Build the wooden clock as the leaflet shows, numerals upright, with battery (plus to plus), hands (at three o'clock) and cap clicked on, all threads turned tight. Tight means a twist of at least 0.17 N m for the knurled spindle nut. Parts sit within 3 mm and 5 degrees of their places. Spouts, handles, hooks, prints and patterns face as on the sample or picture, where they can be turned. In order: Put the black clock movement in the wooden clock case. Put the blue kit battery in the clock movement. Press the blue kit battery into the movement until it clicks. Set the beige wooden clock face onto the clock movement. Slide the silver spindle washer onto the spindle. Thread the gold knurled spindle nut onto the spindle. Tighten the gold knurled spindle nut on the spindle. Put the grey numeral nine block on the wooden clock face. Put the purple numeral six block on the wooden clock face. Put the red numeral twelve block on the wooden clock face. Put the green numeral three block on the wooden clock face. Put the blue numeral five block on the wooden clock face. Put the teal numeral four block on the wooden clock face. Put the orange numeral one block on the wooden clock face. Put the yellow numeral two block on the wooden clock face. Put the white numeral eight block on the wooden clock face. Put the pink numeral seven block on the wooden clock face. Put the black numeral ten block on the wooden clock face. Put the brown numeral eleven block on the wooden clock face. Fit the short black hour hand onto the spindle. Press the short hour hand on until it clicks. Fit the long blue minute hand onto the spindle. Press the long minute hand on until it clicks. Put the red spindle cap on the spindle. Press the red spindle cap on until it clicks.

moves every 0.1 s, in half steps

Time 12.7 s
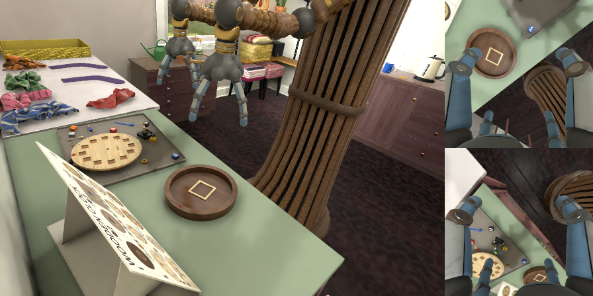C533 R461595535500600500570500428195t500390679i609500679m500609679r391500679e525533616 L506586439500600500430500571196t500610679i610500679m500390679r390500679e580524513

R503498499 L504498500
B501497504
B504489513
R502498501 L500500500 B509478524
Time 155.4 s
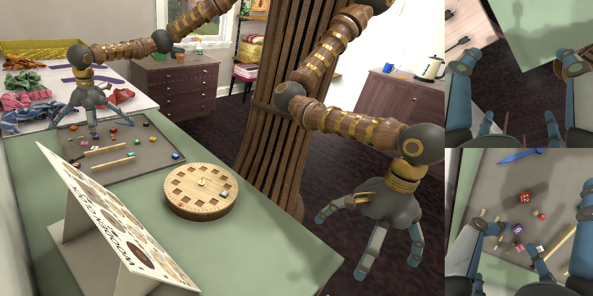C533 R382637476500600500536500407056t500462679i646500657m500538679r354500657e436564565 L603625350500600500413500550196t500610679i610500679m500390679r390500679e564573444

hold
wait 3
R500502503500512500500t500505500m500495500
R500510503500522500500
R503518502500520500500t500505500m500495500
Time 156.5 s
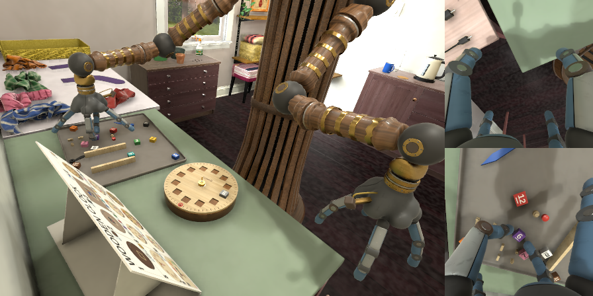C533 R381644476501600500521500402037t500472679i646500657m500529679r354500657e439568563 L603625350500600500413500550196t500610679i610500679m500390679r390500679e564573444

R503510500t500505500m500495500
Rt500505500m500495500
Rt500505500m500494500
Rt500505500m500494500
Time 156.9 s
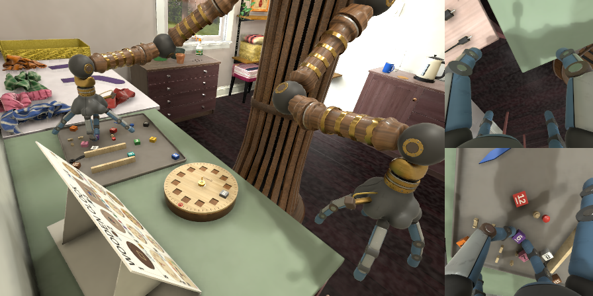C533 R381645476501600500521500402024t500478679i646500657m500523679r354500657e439568563 L603625350500600500413500550196t500610679i610500679m500390679r390500679e564573444

Rt500505500m500494500
R502498501t500505500m500494500
Rt500502499m500497498
Rt500504497i497500503m500492495r503500503
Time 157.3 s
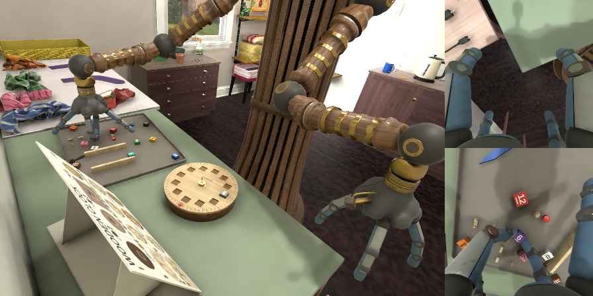C533 R381645476500600500521500402019t500481680i646500657m500520680r354500657e439568563 L603625350500600500413500550196t500610679i610500679m500390679r390500679e564573444

R503492502t500507495i493500506m500488492r508500506
R506482499500502500500t500508495i493500506m500488493
R519462495500510500500t500509495i492500506r508500506e494492501
R539444485502518501500i492500506m500489495r508500506
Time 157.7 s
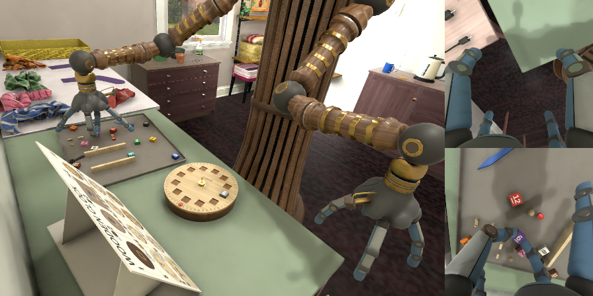C533 R384640475500600500516500401018t500481678i637500665m499519678r363500664e439567564 L603625350500600500413500550196t500610679i610500679m500390679r390500679e564573444

R569438473502534501500t500508496i492500506r508500505
R599440461500550500500i492500505r508500505
R620456454500560500500i492500505r508500505e539544472
R628476450501564498500i492500505m501488494r508500504e548550461
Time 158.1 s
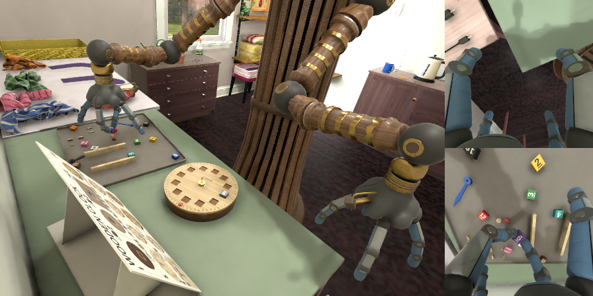C533 R406629466499600500476499403018t500481678i628500671m499519679r373500671e445574562 L603625350500600500413500550196t500610679i610500679m500390679r390500679e564573444

R631490450501566498500i492500505r508500504e557556453
R632498448501566498500r507500504e563556448
R632500448501566498500e566552445
R631500450501566498500i499500500r504500503e569546444
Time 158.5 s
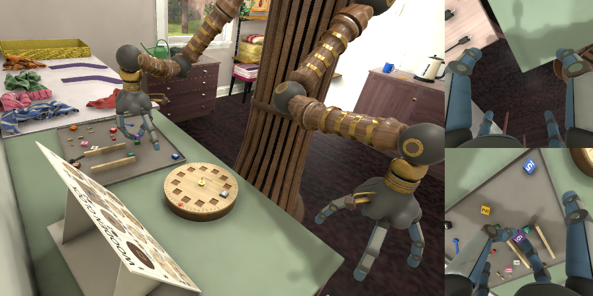C533 R434628455500600500431500427018t500481678i621500675m500519679r381500675e460587552 L603625350500600500413500550196t500610679i610500679m500390679r390500679e564573444

R627500452500564500500r504500502e567540446
R620498454500560500500e552528452
R617500454498560499500i497500501m500488494e526512460
R616500456498560499500e511500463
